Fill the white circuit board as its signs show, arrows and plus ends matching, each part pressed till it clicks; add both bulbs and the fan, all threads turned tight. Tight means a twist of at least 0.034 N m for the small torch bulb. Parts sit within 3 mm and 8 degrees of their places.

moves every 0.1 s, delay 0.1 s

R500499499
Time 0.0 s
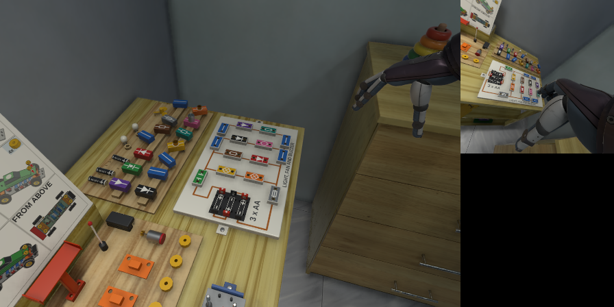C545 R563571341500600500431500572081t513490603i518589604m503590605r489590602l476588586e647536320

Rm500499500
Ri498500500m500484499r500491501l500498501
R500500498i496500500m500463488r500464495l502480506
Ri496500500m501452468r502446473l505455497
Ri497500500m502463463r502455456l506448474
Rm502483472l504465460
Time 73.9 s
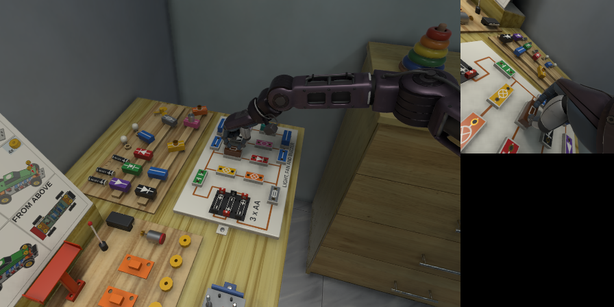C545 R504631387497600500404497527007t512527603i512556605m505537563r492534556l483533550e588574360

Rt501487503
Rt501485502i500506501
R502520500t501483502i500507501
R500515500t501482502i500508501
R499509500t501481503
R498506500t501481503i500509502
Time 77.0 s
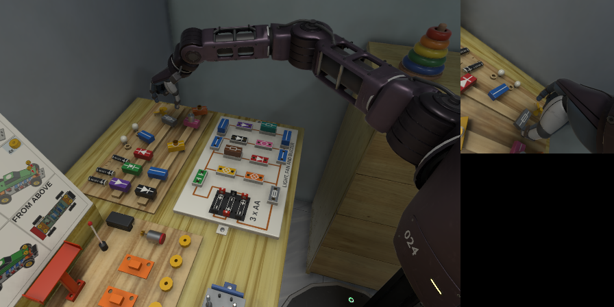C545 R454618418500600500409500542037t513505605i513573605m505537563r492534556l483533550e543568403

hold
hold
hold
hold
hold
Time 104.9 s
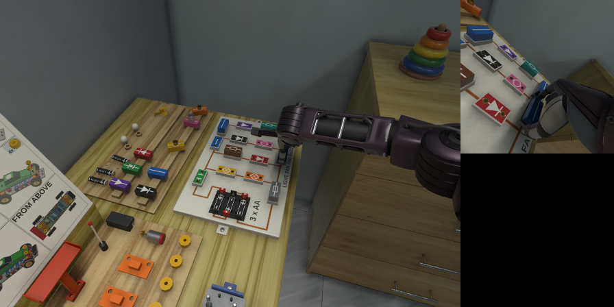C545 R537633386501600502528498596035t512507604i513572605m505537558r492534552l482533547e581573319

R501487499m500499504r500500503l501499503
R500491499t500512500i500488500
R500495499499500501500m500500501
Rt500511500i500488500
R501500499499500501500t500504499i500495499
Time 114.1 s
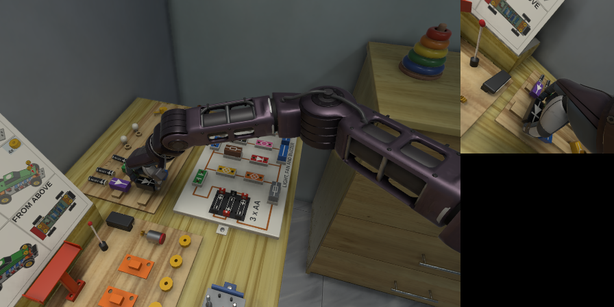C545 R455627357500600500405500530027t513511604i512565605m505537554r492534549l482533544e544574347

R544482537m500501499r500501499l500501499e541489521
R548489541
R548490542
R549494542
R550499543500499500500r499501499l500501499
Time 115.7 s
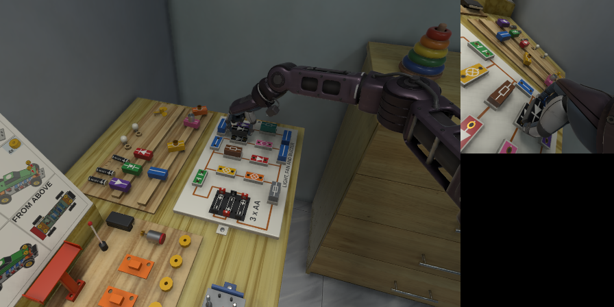C545 R508630403500600500404500529028t513511604i512565605m505538553r491535547l482535543e581576357

R500499498
R500499498500499500500
R500499498
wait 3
R499502499
R499505499501500501500
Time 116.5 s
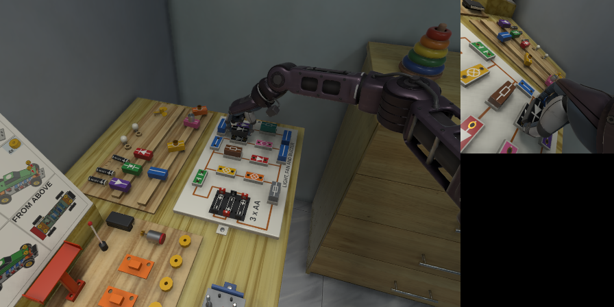C545 R508631403500600500404500528028t513511604i512565605m505538553r491535547l482535543e581576357

R499506499
R500505499
R500504499
R500503498
R500503498
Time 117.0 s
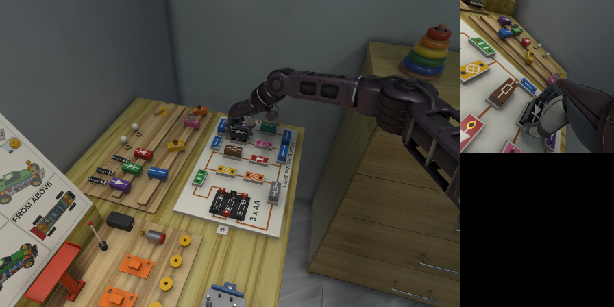C545 R507634403499600501404499528028t513511604i512565605m505538553r491535547l482535543e581577356

R501503499
R500503499
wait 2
Rt500510499i501490498
Rt500503500i500497500
Rt500499500i500501500
Rt500497500i500503500
Rt500495500i500505500
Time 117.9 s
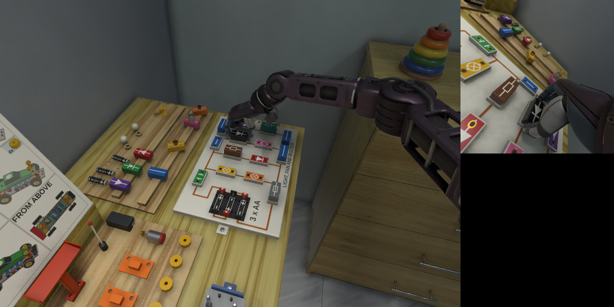C545 R507635403499600501404499528030t512510604i512566605m505538553r491535547l482535543e580578356

hold
Rt500498500i500504500m500500502r500500501l500500501
Rt500501500m500500505r500500503l500499503
R501497499m500498506r500499503
R501491498m500499506r500499506l501498505
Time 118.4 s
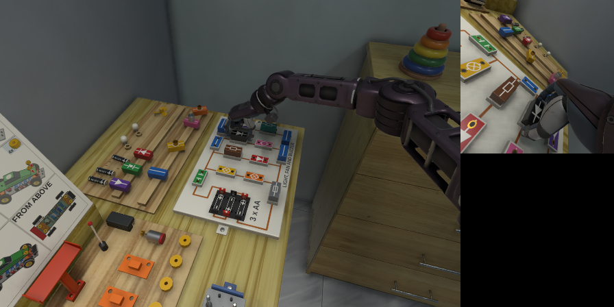C545 R507635403499600501404499528036t512506604i512571605m505537556r491535549l481534544e580578356

R502486498m500500504r500499504l500500503
R501485498i501500500m500500503r500500503
R500488499t500506500i501495500m500500502r500500503l500500502
R500493499t500512500i500488500l501499502
R500497499499500499500t500512500i500488500
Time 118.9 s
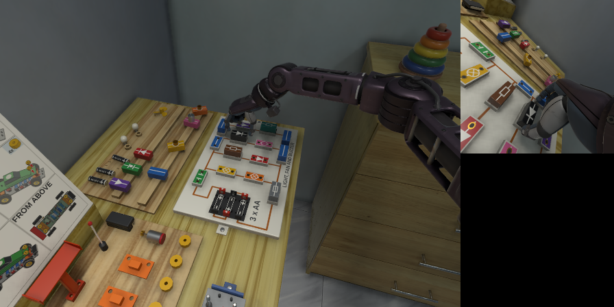C545 R508629403499600501404499528031t513510604i513569605m505536562r491534555l481534549e582575357

R500500499t500503500i500496500
R500501499t501517496i502483496m500500499r500500498l500500499
R500501499t500503500i500497500m500500501r500499500l500500501
R500501499t500501500i500498500l500500501
R501504498t501513496i502487496m500500499r500500499l500500499
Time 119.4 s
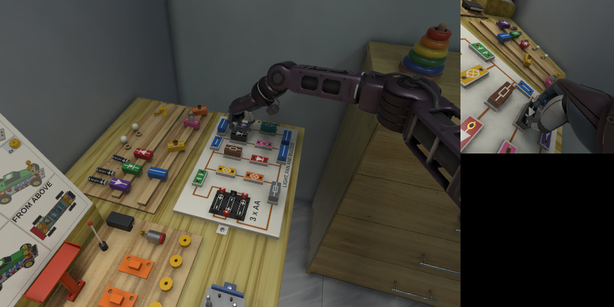C545 R508630403500600500404500528008t513525603i513554604m505536562r491534555l482533550e581576357

R502507498t500498501i500502501m500501500r500501500l501500500
R503509498t500497501i499504501
R503511499t499490503i498512503m500500501r500500501l500500501
R503515499t500488502i498513502
R503518499t500486503i498514503
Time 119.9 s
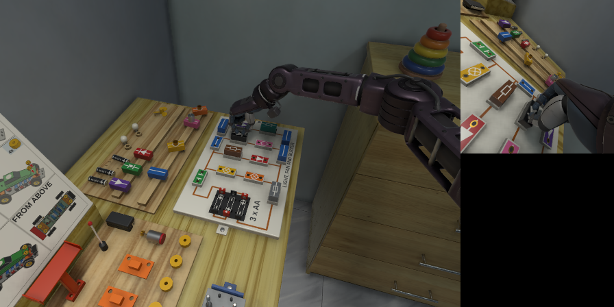C545 R508631403498600501404498528001t513530603i514549604m505537562r492534555l482533550e582577356

R503519499t500485503i498515502
Rt500483503i498516502
Rt500482503i497517502
Rt500480504i497517503
R500518500t500476503i497520502
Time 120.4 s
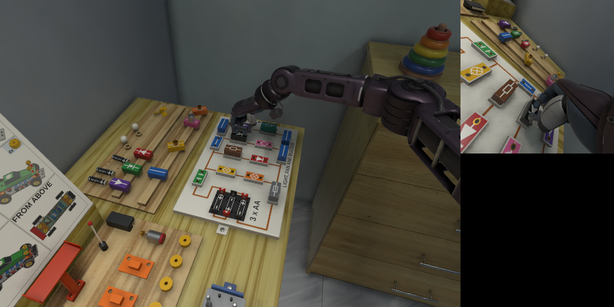C545 R509631402498600501404498528004t512528602i513553603m505537563r492534556l482533550e582577356

R499513501t501475503i498521502
R497508501t501475502i498520501
R497505501t501476501i498517501
R495501501t500505500i498517501
R494494500500501498500t500514500
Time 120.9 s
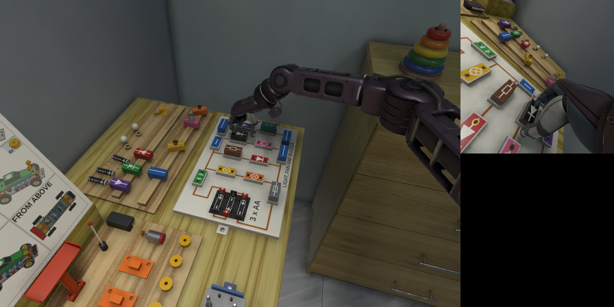C545 R509631403499600500404499528035t513502605i512563606m505537563r492534556l482533550e581577356

R491485497500503499500t500502499i501514498
R482474491500508500500i502502499
R472470487500512500500i502497500
R470474487500512500500e483486500
R475482490501509500500t500499500e484489499
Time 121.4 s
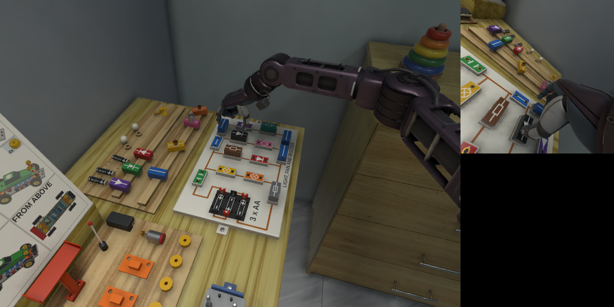C545 R499621400500600500408500539038t513506604i513576605m505537563r492534556l482533550e576571357

R487490495501505500500i500498500e490494499
R496496497e496498500
hold
hold
hold
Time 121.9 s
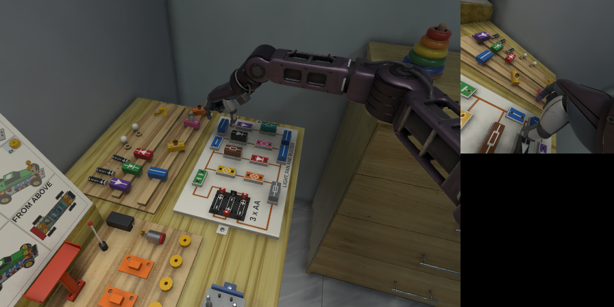C545 R495618399500600500411500545037t513505604i513573605m505537563r492534556l482533550e574570356

hold
hold
R501500499
hold
R500500498
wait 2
B500500504
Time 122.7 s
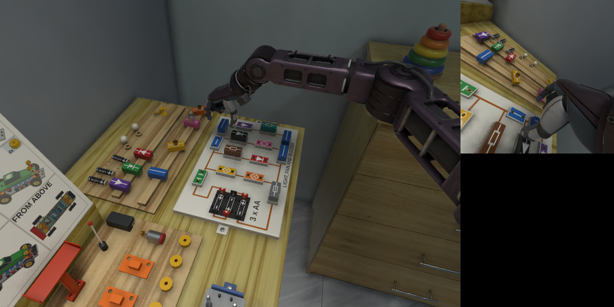C545 R495618398500600500411500545037t513505604i513573605m505537563r492534556l482533550e574570356

B500498516
B500496533
B500493550
B500492561
B500491567
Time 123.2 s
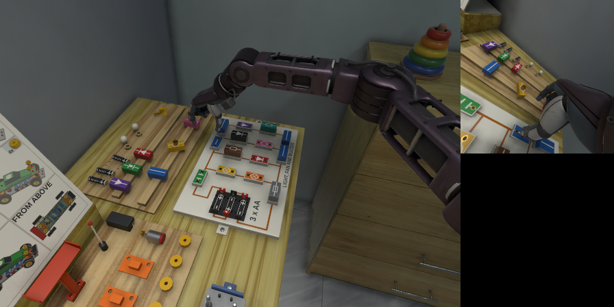C545 R478618390500600500406500535037t513505604i513573605m505537563r492534556l482533550e559570357

B500491568
B501491564
B501493554
B500495539
R501499499 B500497522
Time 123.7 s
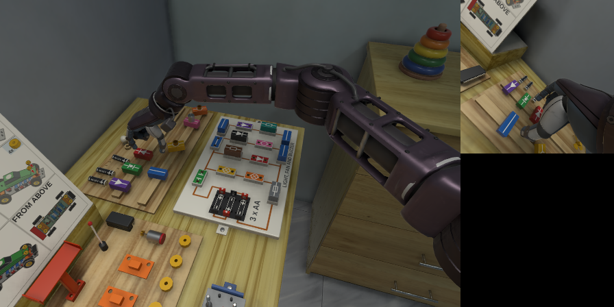C545 R448618368500600500401500513037t513505604i513573605m505537563r492534556l482533550e536570353

hold
hold
hold
hold
R494505494500503500500
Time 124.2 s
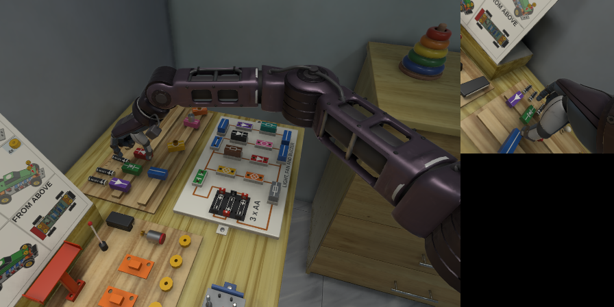C545 R445618365500600500401500511037t513505604i513573605m505537563r492534556l482533550e534570353

R486511489500507500500
R478519484500511500500
R475523482500513500500
R481524486500510500500
R491519493501506500500
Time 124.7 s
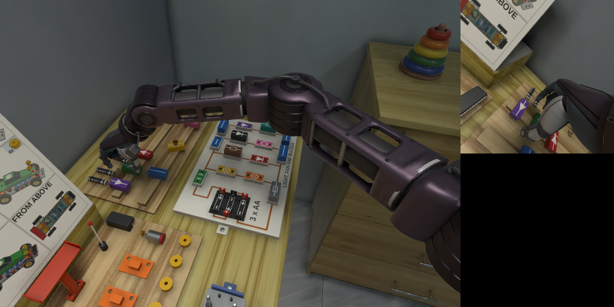C545 R436627359500600500404500527037t513505604i513573605m505537563r492534556l482533550e524573347

R498511498
hold
hold
hold
hold
hold
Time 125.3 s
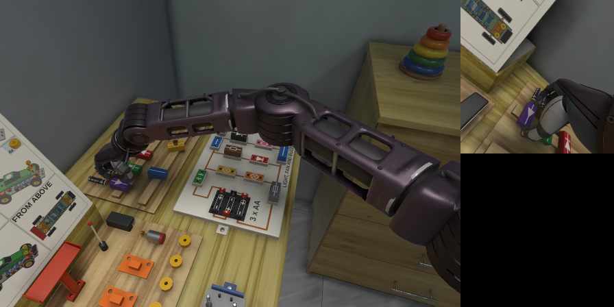C545 R434631358500600501405500530037t513505604i513573605m505537563r492534556l482533550e523575346

R501498499
hold
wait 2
R501504500
R501509500500500501500
R501512499
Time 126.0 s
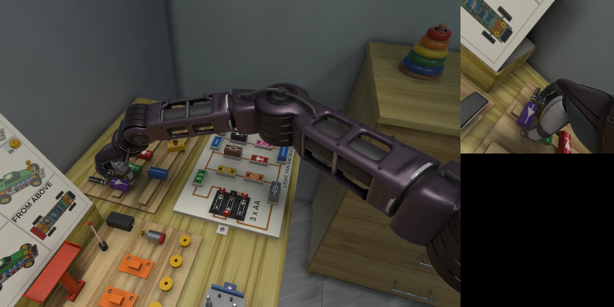C545 R434633359500600501405500530037t513505604i513573605m505537563r492534556l482533550e522575346

R501511499t500505500i500495500
R501508499
R500505498i500495500
Rt500504500i500495500
R501500499t500504500i500495500
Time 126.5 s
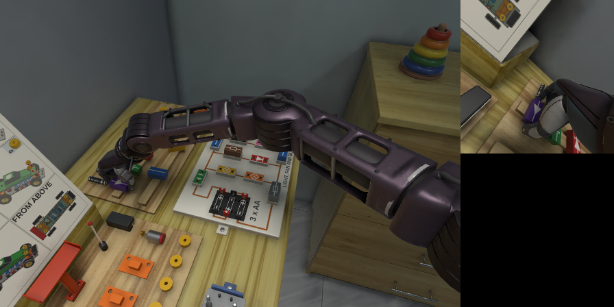C545 R434637358500600500405499530030t513510604i513567605m505537563r492534556l482533550e522578345

Ri500495500
Ri500497500l501500499
R501497499t500508499i501492499m500500498r500500498l501500498
R501490499t500512498i501488498m500500497
R503481500t500512499r500500497l501500498
R514472509t501513499i501487498m500500497l501500498
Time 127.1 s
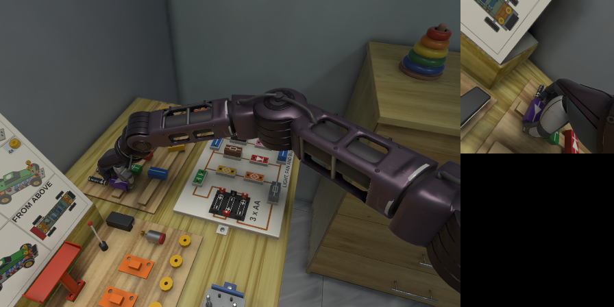C545 R435633359499600500405499530027t513511604i513565605m505537560r492534554l482533548e523576346

R528470520m500500497r500500498
R542476532r500500498l500500498e540486525
R551484539m500500497r500500498l500500498
R556490542
R556491542499499500500m500500497r500500498l500500498
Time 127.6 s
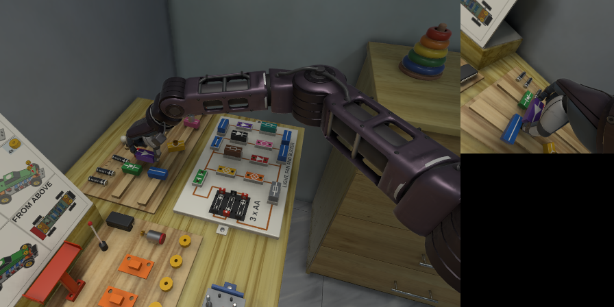C545 R456623375499600501405499530027t513512605i513565605m506537556r492533551l482533546e544571357

R556493543
R555495542
R556500542t500513498m500501498r500501498l500501499
R556503543
R555505543501499500500
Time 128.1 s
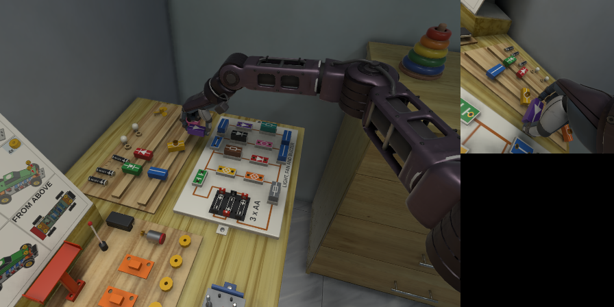C545 R485622397499600500404499529027t513512605i513565605m506537553r492534548l482534544e566571361

R555506543
R555508543
R551511539
R536515528500499499500
R521518515
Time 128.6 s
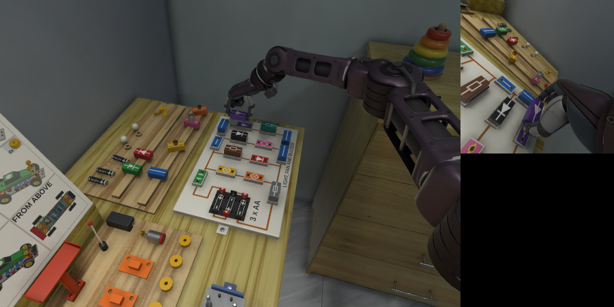C545 R511627418499600500404499528027t513512605i513565605m506538552r492534548l482534544e574572361

R508513505
hold
R499500499501500500500
R499499498
hold
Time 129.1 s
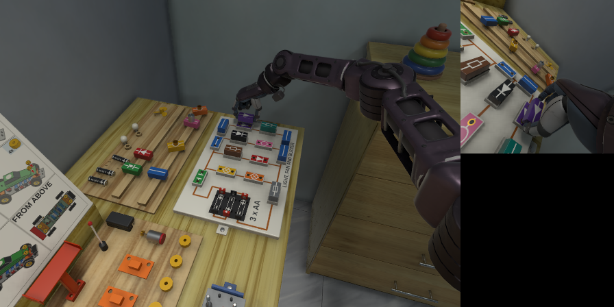C545 R513631419499600501404499527027t513512605i513565605m506538552r492534548l482534544e572572361

hold
hold
hold
R499499498
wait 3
R499501498500501500500
R498504497500502499500
R498505497
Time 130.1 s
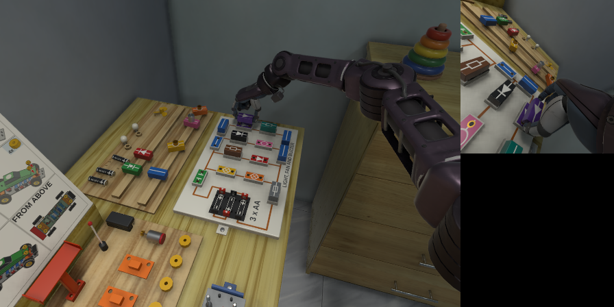C545 R512632419500600501404500529027t513512605i513565605m506538552r492534548l482534544e572572361

R499504498500501500500
R500503499
R500504499
R500504499
R500503499
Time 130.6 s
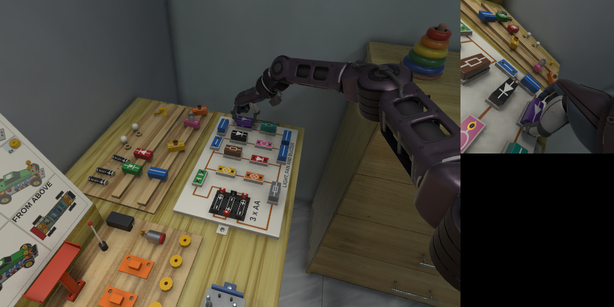C545 R512634419500600500404500529027t513512605i513565605m506538552r492534548l482534544e571573361

R500502498
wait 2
Rt502513498r500501499l500501499
Rt502510499i501490499
Rt500503500i500497500r500501500l501500500
Rt500499500i500501500r500499501l500499501
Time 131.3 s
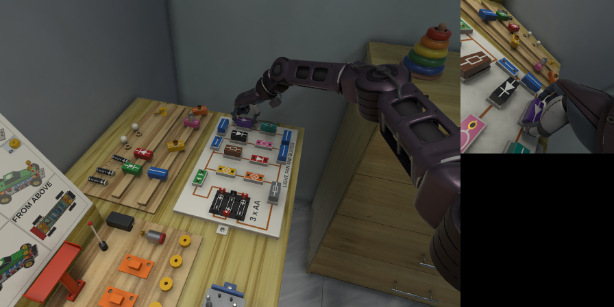C545 R512635419500600501404500529028t513512604i513565605m506538552r492535547l482535543e571573361

Rt499497500i500503500
Rt500495500i500505500
hold
Rt500498500m500499502r500500501l500500501
Rm500499506r500500503l501499502
R500497499m500498506r500499503l501499504
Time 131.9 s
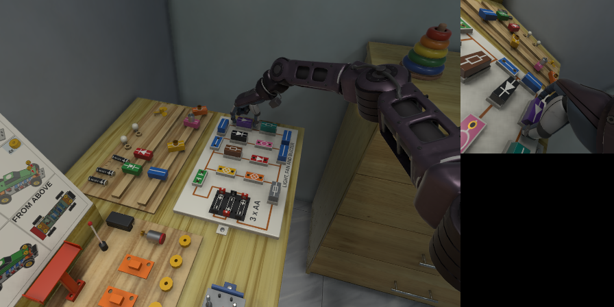C545 R512635419500600501404500529035t512507605i512571605m506537553r492534549l481534544e571573361

R501492499m500499506r500500505
R501486498m500500505
R501485498l500500501
R500489498t500506500i500494500r500500502l500500502
R500494498t500512500i500488500l500500502
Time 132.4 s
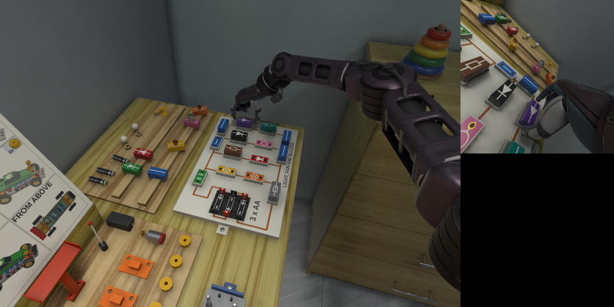C545 R512630419500600501404499530035t512507604i512571605m506536562r492534554l482533548e573572361

R500497498t500512500
R500499499t500510500i500494500
Rt500503500i500496500
R500501499t500503500
R500502499t501508498i502488497m500500499r500500499
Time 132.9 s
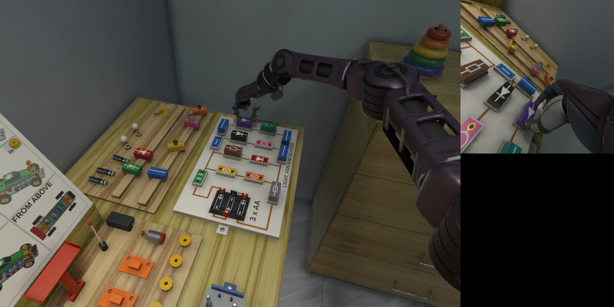C545 R512630419500600500404500530016t512520605i512559606m506536562r492533555l482533550e573572361

R500504498t500501500i500498500m500501500r499500500
R501506498i500501500
R502509498m500500501r500500501
R503512498t500496501i499506501
R503516498t500494501i499506501
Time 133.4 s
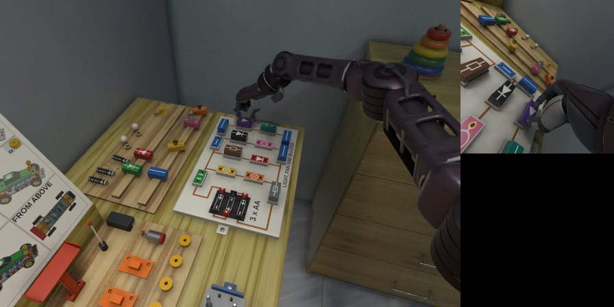C545 R513631419499600501405499530008t512525603i513554604m506537562r492533555l482533550e573572361

R503519498i499506502
R502520499t501491502
Rt501489503i499505502
Rt502488503i500506502
Rt502487503
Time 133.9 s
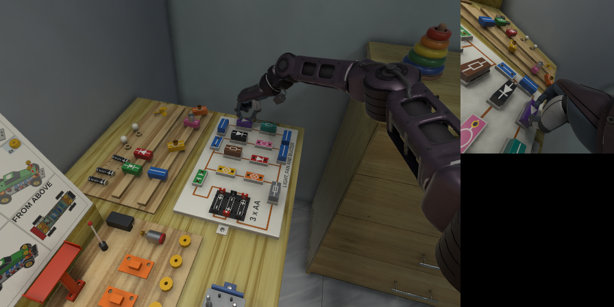C545 R513631418497600501405496530007t512527603i513556605m506536563r492533556l482533550e573572361

R501519500t502483503i500509502
R499514500t502481503
R498509500t502480503i499510502
R497505500t502479502i499511501
R497502499t502479501i499513501
R495495495t501482501i499512501
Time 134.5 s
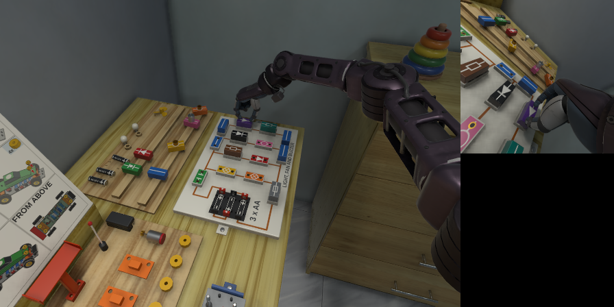C545 R513631419499600500405499530024t514511605i513558605m506536562r492533556l482533550e573572361

R489488490t499497499i499516500
R475487477500499500500t498498499i500514499
R462490463t498500499i500506499
R452494454500499500500i500501500
R448497452500499500500i501497500
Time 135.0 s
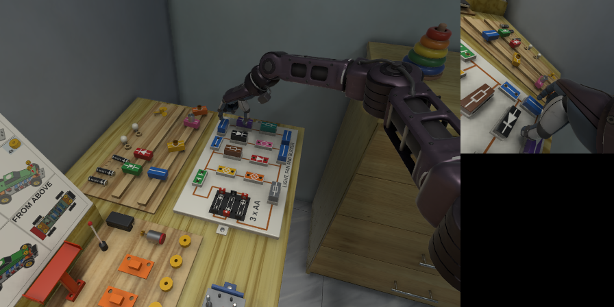C545 R498626406500600501404499528038t513505604i512575605m506536562r492533556l482533550e573571361

R448499452499498500500i500498500
R448500451
R448500451500499500500
R448499451500499500500
R450500453500499500500
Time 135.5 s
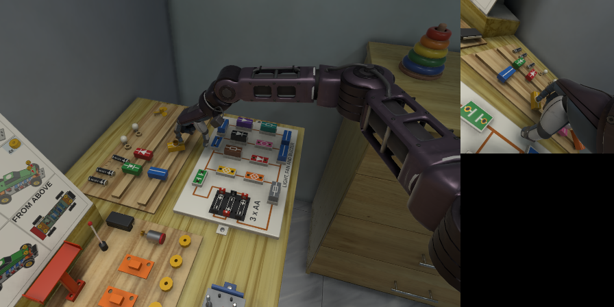C545 R471626382500600500403500526038t512505604i512573605m506536562r492533556l482533550e558573360

R452502455
R466509468500499500500e468495492
R480513480e477492494
R493509492e489496497
R499504497500500501500
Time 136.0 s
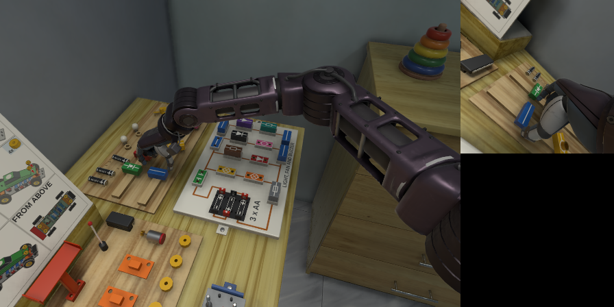C545 R455630368500600500403500525038t512505604i512573605m506536562r492533556l482533550e543572357

hold
hold
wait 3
R501500500
hold
hold
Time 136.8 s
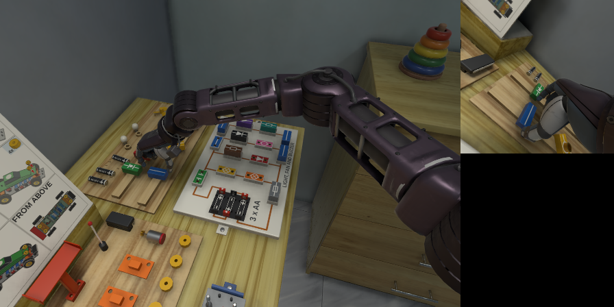C545 R455631368500600500403500525038t512505604i512573605m506536562r492533556l482533550e544573357

hold
R501504499
R501509499
R501512499
R500512499t500505500i500495500
R500509499
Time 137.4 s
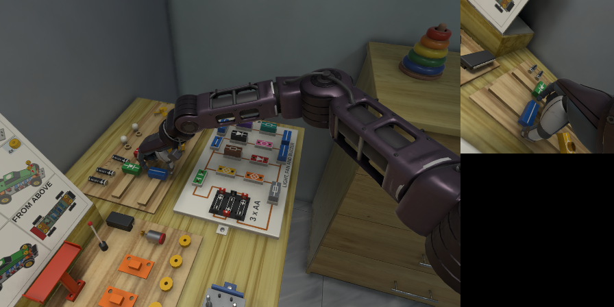C545 R456634368500600500403500525038t512505604i512573605m506536562r492533556l482533550e543574357

R501505499i500495500
R501502499t500504500i500495500
Rt500504500i500495500
Rt500504500i500495500
Rt501502500i501497500
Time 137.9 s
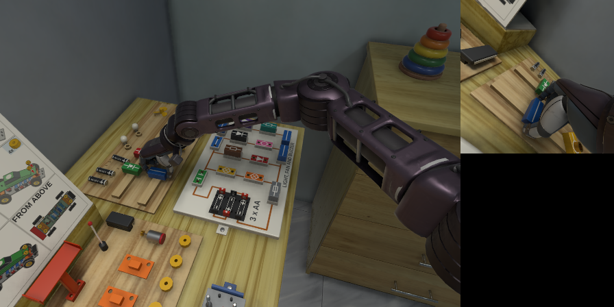C545 R455637368500600500403500525029t512510604i512566605m506536562r492533556l482533550e543575357

R501498499t501507499i501493499m500500498r500501498l500500499
R501493499t501512499i502488498m500500497r500500497l501500498
R501485500500501500500
R503476503500505500500t500513498i501487498m500500497r500500498l501500498
R507471507500510500500m500500497r500500498l500500498
R515474515500518500500r500500498
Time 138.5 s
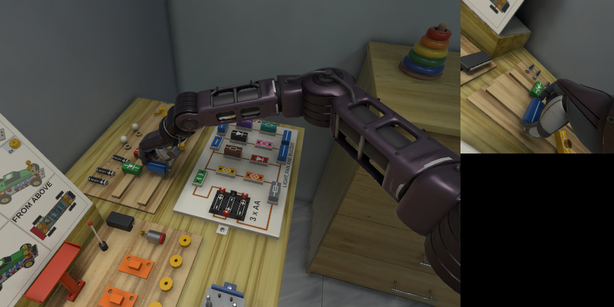C545 R457628370500600500405500531027t512511604i513565605m506536558r492534552l483533547e545572358

R521481523500524500500m500500497r500500498l500500498
R524486528500527500500
R524488529500528500500t501513499m500500497r500500498l500501498
R524488528501527500500
R524489527501526500500r500500498l500501498
